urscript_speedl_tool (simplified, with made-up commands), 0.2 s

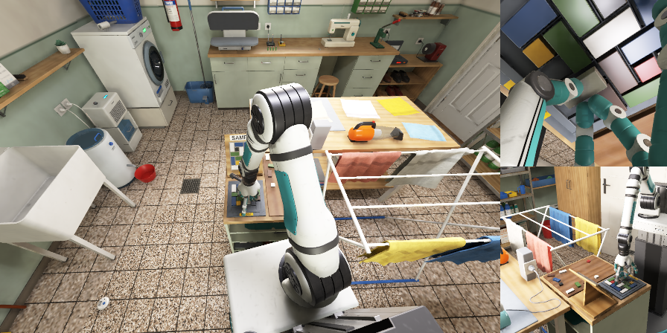R -4 833 468, 0 100 0, 100 0 4, 11, tips 0 -15 146, 90 -29 145, 7 11 145, -6 11 146, -89 -29 145. Base. Camera 885, 0 78 63, 100 0 0

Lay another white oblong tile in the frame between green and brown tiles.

speedl(in_tool([-0.002, 0.004, 0.037, 0.00, 0.00, 0.00]), a=5)
rq_move(255)
set_thumb([0.000, 0.000, 0.000])
set_index([0.000, 0.000, 0.000])
set_middle([0.000, 0.000, 0.000])
set_ring([0.000, 0.000, 0.000])
set_little([0.000, 0.000, 0.000])
set_base([0.000, 0.000, 0.00])
